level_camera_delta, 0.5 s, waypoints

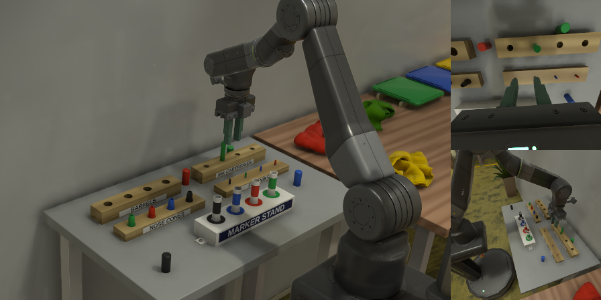R 86 823 1735, 0 100 0, 69 0 72, 28. Base. Camera 960, 4 44 90, 100 -8 0

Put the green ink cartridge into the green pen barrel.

R480515558501500500500 B500500500
